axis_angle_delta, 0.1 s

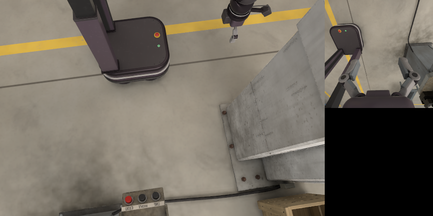R 390 -596 1257, 0 0 -100, 0 -100 0, 70. Camera 93 -1050 2007, 4 27 -96, 99 -14 0

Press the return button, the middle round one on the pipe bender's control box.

gripper: 3.0
